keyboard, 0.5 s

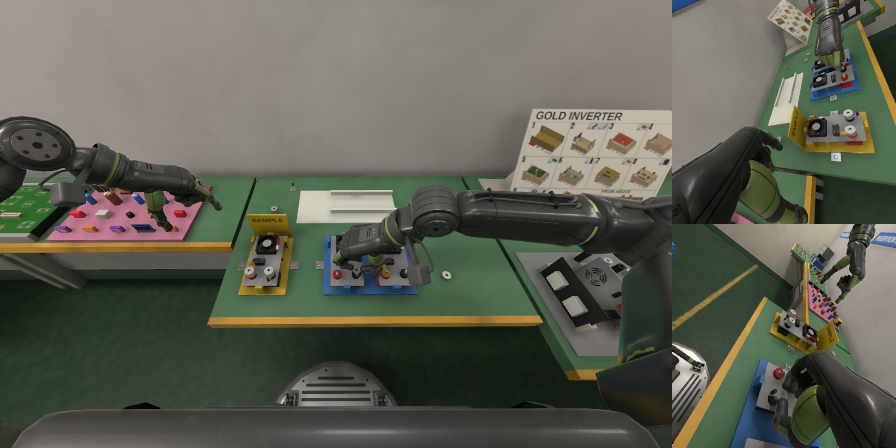R 46 449 244, 0 100 0, -98 0 19, 5, tips 18 32 106, 19 60 108, 7 44 65, -10 42 58, -22 41 52. L -303 354 320, 0 100 0, -81 0 -58, 59, tips 15 4 124, 15 -97 125, 7 -44 74, -10 -40 66, -21 -39 59. Base. Head 0 50. Camera 500, 0 77 64, 100 0 0

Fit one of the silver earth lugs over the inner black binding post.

R> d1 f3 e3 x5 index 0 -1 -1
